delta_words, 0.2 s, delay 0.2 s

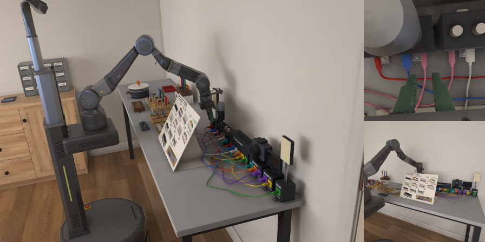R 120 691 1749, 18 98 5, 27 0 -96, 21. Base. Camera 1619, -3 37 93, 100 7 0

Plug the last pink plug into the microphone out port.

R left 14 up 91 near 4 tipnear 2 tipleft 5 open 72
